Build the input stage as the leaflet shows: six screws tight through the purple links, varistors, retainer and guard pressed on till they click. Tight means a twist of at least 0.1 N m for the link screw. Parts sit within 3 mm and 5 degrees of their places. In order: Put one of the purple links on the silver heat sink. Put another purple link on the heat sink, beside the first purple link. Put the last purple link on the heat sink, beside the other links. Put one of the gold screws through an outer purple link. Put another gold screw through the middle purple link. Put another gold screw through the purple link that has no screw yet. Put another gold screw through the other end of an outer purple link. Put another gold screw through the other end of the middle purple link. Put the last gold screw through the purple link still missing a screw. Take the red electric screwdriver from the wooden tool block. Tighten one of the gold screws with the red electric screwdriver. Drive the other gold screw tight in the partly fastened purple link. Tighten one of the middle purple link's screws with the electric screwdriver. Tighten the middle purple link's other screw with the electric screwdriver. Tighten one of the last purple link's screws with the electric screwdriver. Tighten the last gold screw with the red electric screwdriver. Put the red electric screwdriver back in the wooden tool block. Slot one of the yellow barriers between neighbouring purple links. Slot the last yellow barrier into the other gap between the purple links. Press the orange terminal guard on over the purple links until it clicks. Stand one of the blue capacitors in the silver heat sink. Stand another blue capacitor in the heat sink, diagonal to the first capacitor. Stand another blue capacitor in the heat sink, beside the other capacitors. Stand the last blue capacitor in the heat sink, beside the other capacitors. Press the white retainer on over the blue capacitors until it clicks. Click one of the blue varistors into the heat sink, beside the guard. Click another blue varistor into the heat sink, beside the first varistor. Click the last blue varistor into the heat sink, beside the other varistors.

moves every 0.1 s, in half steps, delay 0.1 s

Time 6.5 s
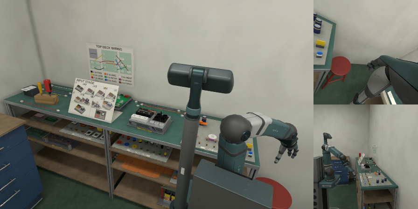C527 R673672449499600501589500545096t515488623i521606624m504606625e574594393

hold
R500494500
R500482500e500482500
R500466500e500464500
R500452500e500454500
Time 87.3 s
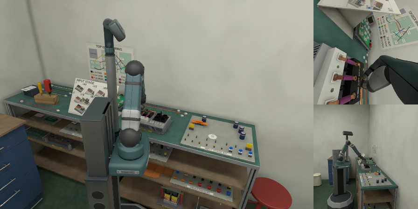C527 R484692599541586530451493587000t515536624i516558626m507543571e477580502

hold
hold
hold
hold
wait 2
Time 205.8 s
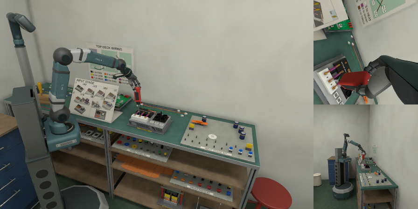C527 R472645590542588477526512596037t520517624i523568626m505571625e378572520

R503500497
R504500495
hold
hold
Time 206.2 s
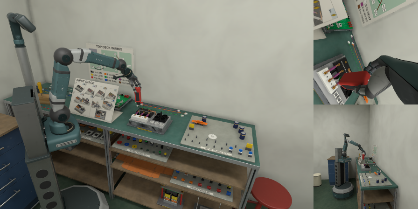C527 R473646589542588477527512596037t520517624i523568626m505571625e378572521

hold
R515482513503506503500
R533466529509514508500
R554468548514524512500
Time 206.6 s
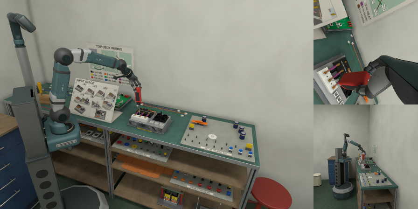C527 R474644591541589477529511595037t520517624i523568626m505571625e381573523

R562482554517526515500
R547504544512520511500
R524520524509512505500
R506518508
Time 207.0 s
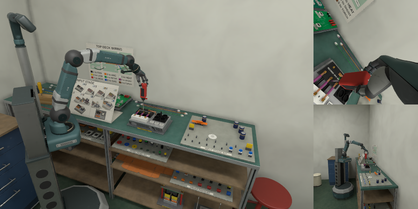C527 R484642601529593480543506590037t520517624i523568626m505571625e391577530

hold
hold
hold
hold
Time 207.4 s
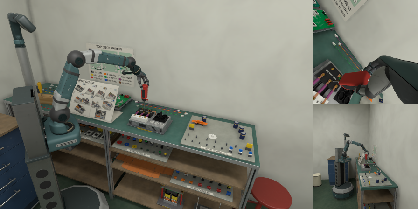C527 R485644601529594481544505590037t520517624i523568626m505571625e391577530

hold
hold
R497496500
R496494502
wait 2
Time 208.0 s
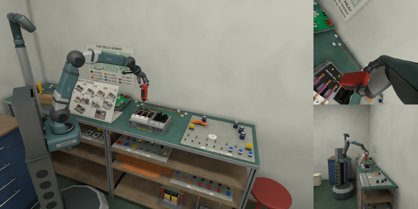C527 R484644602529594481544505590037t520517624i523568626m505571625e391577530

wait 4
R500502497
R501504496
R501502496
hold
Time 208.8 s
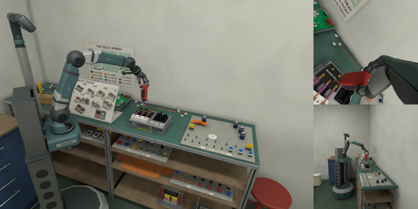C527 R484645601529594481544505590037t520517624i523568626m505571625e391577530

hold
R498498499
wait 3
R500502500
R500504500
R499508502
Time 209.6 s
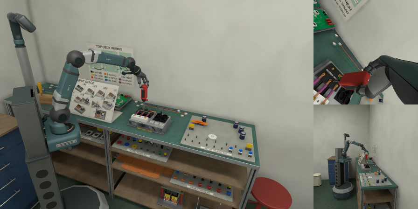C527 R484645601529594481544505590037t520517624i523568626m505571625e391577530

R497508500
R498510499
R500512497
R501512498
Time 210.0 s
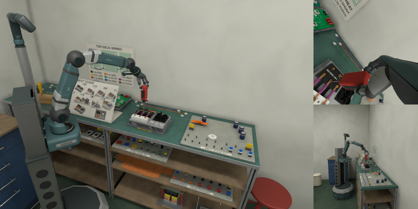C527 R484646601530594481544504590037t520517624i523568626m505571625e391577530

R500512500
hold
hold
hold
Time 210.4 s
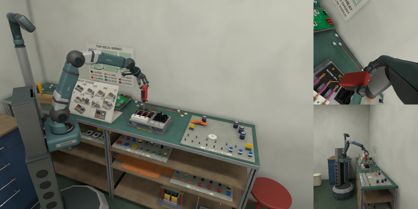C527 R484646601530594481544504590037t519518624i523568626m505571625e391577530

hold
R501512498
hold
hold
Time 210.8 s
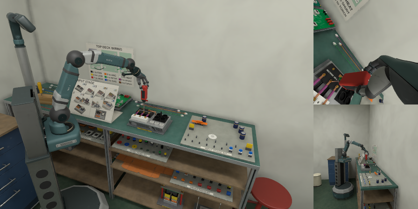C527 R484646601530594481544504590037t519518624i523568626m505571625e391577530

R501512498
hold
hold
R501512498
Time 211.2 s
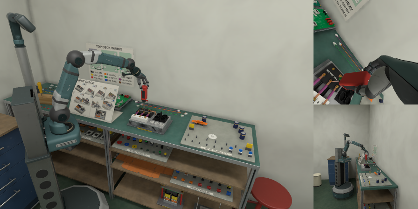C527 R484646601530594481544504590037t519518624i523568626m505571625e391577530

Rt502540485
hold
hold
hold
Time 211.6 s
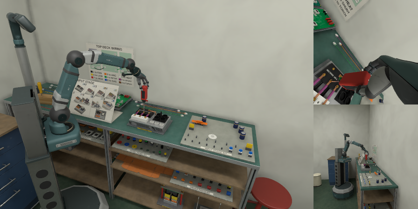C527 R484647601530594481544504590037t519518624i523568626m505571625e391577530

R501512498
hold
hold
hold
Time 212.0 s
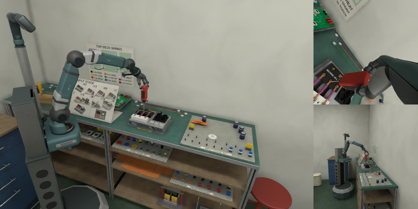C527 R484647601530594481544504590037t519518624i523568626m505571625e391577530

hold
hold
R501512498t503540486
hold
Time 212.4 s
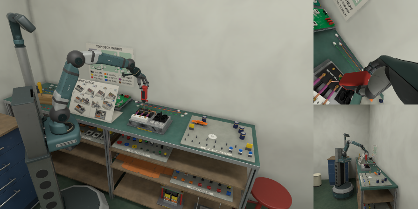C527 R484647601530594481544504590037t519518624i523568626m505571625e391577530

hold
hold
R500512500
hold
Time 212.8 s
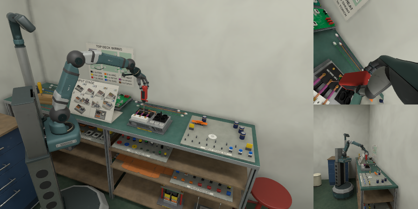C527 R484647601530594481544504590037t520518624i523568626m505571625e391577530

hold
hold
R501512498
hold
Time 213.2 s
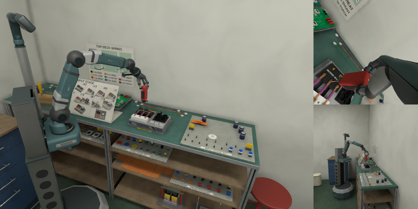C527 R484647601530594481544504590037t520518624i523568626m505571625e391577530

hold
hold
R501512498
hold
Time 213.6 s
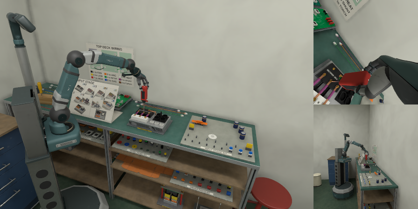C527 R484647601530594481544504590037t520517624i523568626m505571625e391577530

hold
hold
R501512498
hold
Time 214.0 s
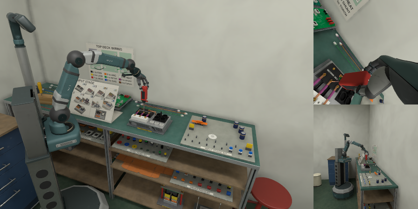C527 R484648601530594481544504590037t520517624i523568626m505571625e391577531

hold
hold
hold
R504510493t509542486i498480493
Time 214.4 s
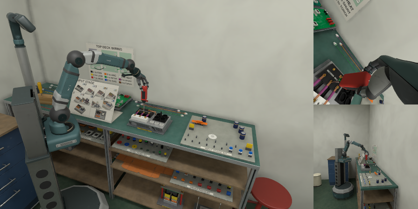C527 R484648602530594482543504590038t513517624i523567625m506573625e391577531

Rt512542486
R509510487
R510512485t514542485
hold
Rt515543485
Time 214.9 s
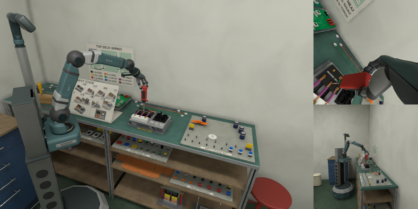C527 R483648603531594482542504591038t513516624i523567625m506573624e391577531

hold
Rt516543485
hold
R509510487497502503500
R505506491494498500500t517543484
R502502494494494498500
R498500496494492498500
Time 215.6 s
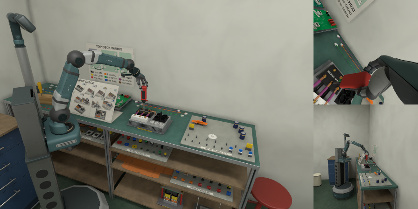C527 R482648603532593481539505592038t516516624i523567625m506573624e391577531

R498496496494492498500
R497492497494492498500
R497490497495490496500
R496486499495490496500
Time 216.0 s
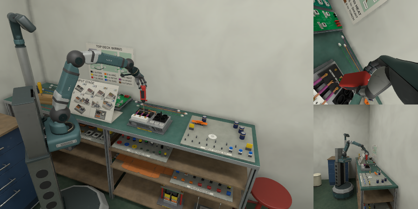C527 R481648605536591479532509594038t520517624i524568625m506572624e390577531

R494486500497492495500t511542484i497478493
R494484500497492495500
R493482499497492495500
R492482501497492495500
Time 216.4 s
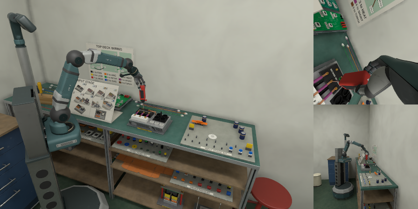C527 R479648606540589479524512596038t523518624i523569626m506572625e389577531

R493480499498494496500
Rt496540486i498477492
hold
hold
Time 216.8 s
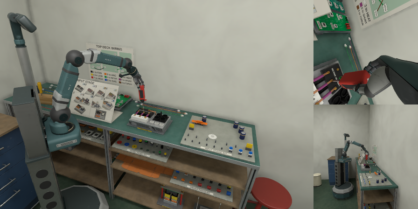C527 R478648607543588479519514597037t523518624i524570626m506572625e388576531

R498484496501500498500
R497500500497496497500
R495502503495492496500
R490500502495492496500
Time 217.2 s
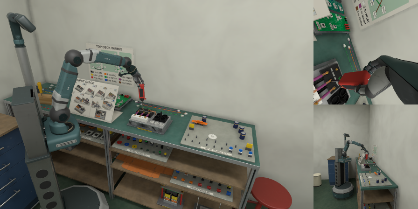C527 R477646607545587479518514597037t521518624i525569626m506572625e388576531

R490500502495492496500
R492500503497492497500
hold
R497498500498498499500
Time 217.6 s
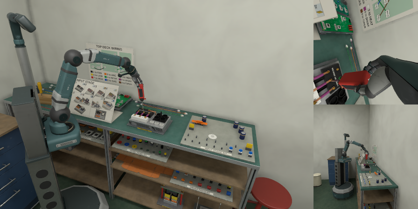C527 R476646607548585480513516598037t521518624i525569626m506572625e387576531

Rt500540486m500482493
hold
R501496498500502500500
R510482495503506503500
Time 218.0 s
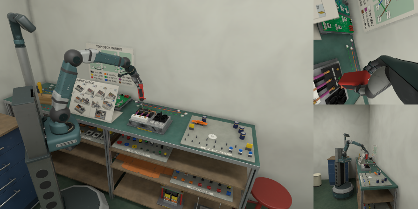C527 R476646607548585480512516598037t521518624i525569626m506572625e387576531

R525470490505514504500
R541472483509522508500
R552482477512530508500t501540486
R558488471513534509500
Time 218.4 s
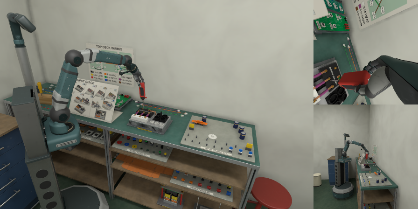C527 R481642605542588478523512596037t521518624i525569626m506572625e390577531

R556490467513534509500
R553492467513532509500
R546498469512530508500
R532510475509520505500
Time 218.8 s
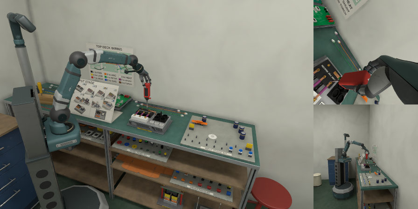C527 R492641599531593479544506589037t521518624i525569626m506572625e395579531

R518522486504510501500
R507518492503504500500
hold
R500498497500500500500t502540486
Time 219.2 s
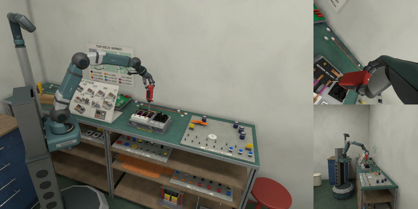C527 R495644597527594480551503586037t521518624i525569626m506572625e397579531

R498498499
hold
hold
hold
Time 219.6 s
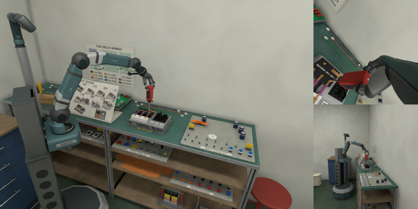C527 R495644597527594480551504586037t523518624i525569626m506572625e397580531

hold
R498498496
R497500495
hold
hold
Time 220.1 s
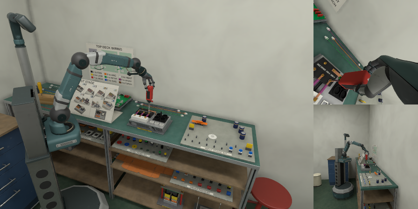C527 R495644596528594480551504586037t523518624i525569626m506572625e396579531

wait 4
R500500497
R500504497
R500508497
R498510499
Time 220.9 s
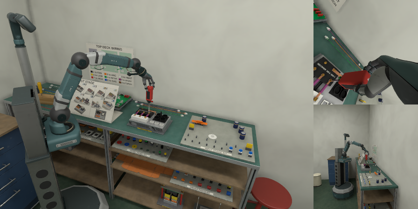C527 R495645596528594480551504586037t523518624i525569626m506572625e396579531

R500510500
R498510499
hold
R500510500
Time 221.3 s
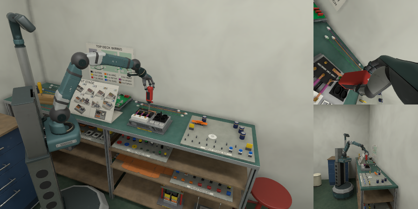C527 R495646596528594480551503586037t523518624i525569626m506571625e396579531

hold
hold
hold
R501510498
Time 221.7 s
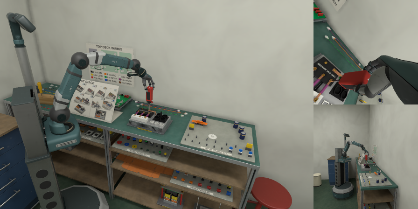C527 R495646596528594480551503586037t523518624i525569626m506571625e396579531

R501512498
hold
hold
hold
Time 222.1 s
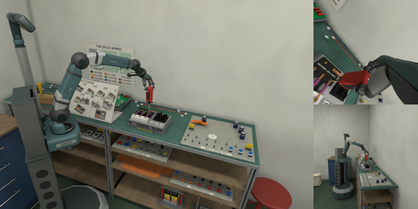C527 R495646596528594480551503586037t523518624i525569626m506571625e396579531

hold
hold
R501512498
hold
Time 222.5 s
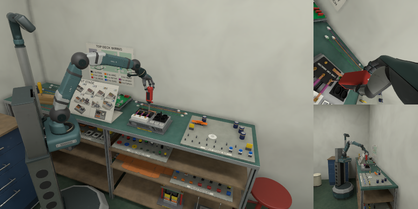C527 R495647596528594480551503586037t523518624i525569626m506571625e396579531

hold
hold
hold
hold
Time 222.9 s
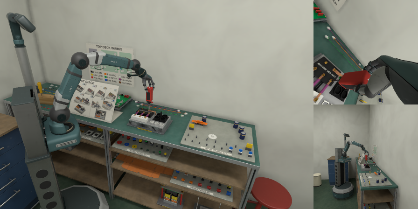C527 R495647596528594480551503586037t523518624i525569626m506571625e396579531

R500512500
hold
hold
hold
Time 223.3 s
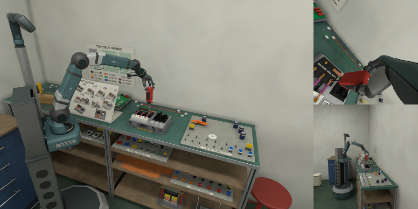C527 R495647596528594480551503586037t523518624i525569626m506571625e396579531

hold
hold
R501512498
hold
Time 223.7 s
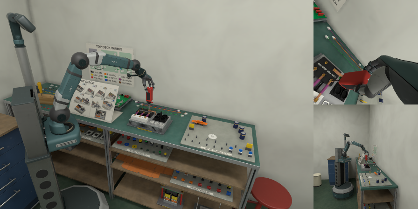C527 R495647596528594480551503586037t523518624i525569626m506571625e396579531

hold
hold
hold
hold
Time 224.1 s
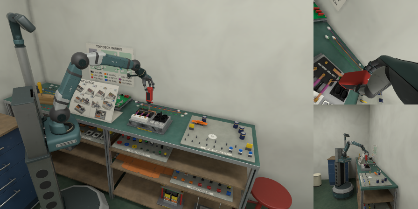C527 R495647596528594480551503586037t523518624i525569626m506571625e396579531

R501512498
hold
hold
hold
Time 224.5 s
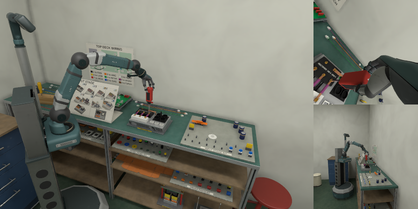C527 R495647596528594480551503586037t523518624i525569626m506571625e396579531

hold
hold
R501512498
hold
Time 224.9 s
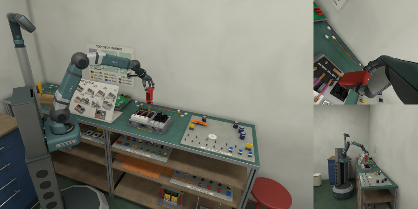C527 R495647596528594480551503586037t523518624i525569626m506571625e396579531

hold
Rt502540485i496479493
hold
R503512497
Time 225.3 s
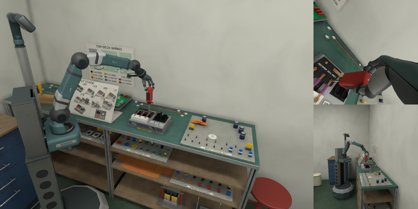C527 R494648596528594480551503586037t520518625i524568626m506572625e396579531

hold
hold
Rt509542485i498481494
hold
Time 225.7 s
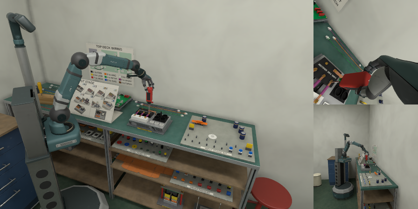C527 R494648597529594481550503587038t514517624i523567625m507573624e396579531

Rt513542485
R509510487
R510512485t514542484
hold
hold
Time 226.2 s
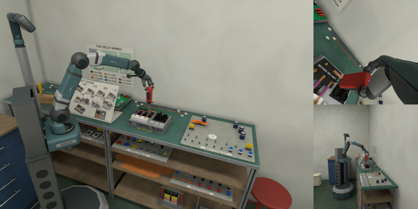C527 R494648598529594481549503587038t515517624i524567625m507573624e396579532

R506508490496500502500t515543484m498481494
R504504493494496500500
R501500496494492498500
R500496497493492496500
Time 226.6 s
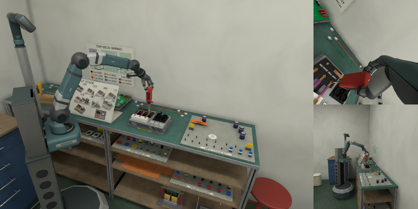C527 R493648599531593479545505589038t517517624i524568625m506572624e396579532

R498492499494492498500t514543484m499482494
R498490499494492498500
R496486499495492496500
R496486499495492496500
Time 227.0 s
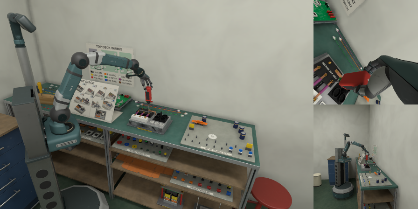C527 R491647600535591477538508592038t522517625i524569626m506572625e395579532

R494484500495492496500
R494482500497492495500i497479493
R494482500497492495500
R493480499497492495500t496540486i497478493m500483493
